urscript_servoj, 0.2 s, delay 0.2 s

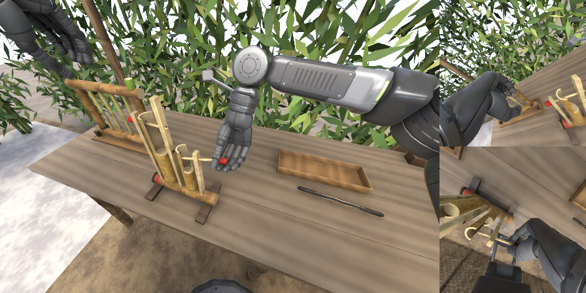R joints 119 19 -94 86 131 -90 93, 399 34 210, -77 40 -50, 47 -17 -87, 0, tips 15 40 124, 21 51 125, 4 52 125, -13 51 122, -28 53 109. L joints 129 64 -62 105 88 -94 33, 460 301 413, 26 -4 -97, -95 17 -26, 31, tips 15 -24 124, 21 -70 125, 3 -70 126, -13 -71 121, -28 -73 109. Torso joints 178. Base. Camera 168 7 485, 73 5 -68, 6 -100 -1
servoj([2.0751, 0.3313, -1.6339, 1.5033, 2.2845, -1.5642, 1.6199]) # right
rq_move(255) # right
set_thumb([0.015, 0.040, 0.124]) # right
set_index([0.021, 0.051, 0.125]) # right
set_middle([0.004, 0.052, 0.125]) # right
set_ring([-0.013, 0.051, 0.122]) # right
set_little([-0.028, 0.053, 0.109]) # right
servoj([2.2435, 1.1175, -1.0887, 1.8401, 1.5415, -1.6441, 0.5741]) # left
rq_move(171) # left
set_thumb([0.015, -0.024, 0.124]) # left
set_index([0.021, -0.070, 0.125]) # left
set_middle([0.003, -0.070, 0.126]) # left
set_ring([-0.013, -0.071, 0.121]) # left
set_little([-0.028, -0.073, 0.109]) # left
set_torso([0.178])
set_base([0.000, 0.000, 0.0000])

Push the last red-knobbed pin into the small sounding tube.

servoj([2.0716, 0.3006, -1.6364, 1.4701, 2.2841, -1.5623, 1.6166]) # right
set_thumb([0.016, 0.052, 0.120]) # right
set_index([0.020, 0.045, 0.123]) # right
set_middle([0.004, 0.049, 0.124]) # right
servoj([2.2420, 1.1177, -1.0894, 1.8412, 1.5411, -1.6426, 0.5748]) # left
set_index([0.021, -0.070, 0.126]) # left
set_middle([0.003, -0.069, 0.125]) # left
set_little([-0.027, -0.073, 0.109]) # left
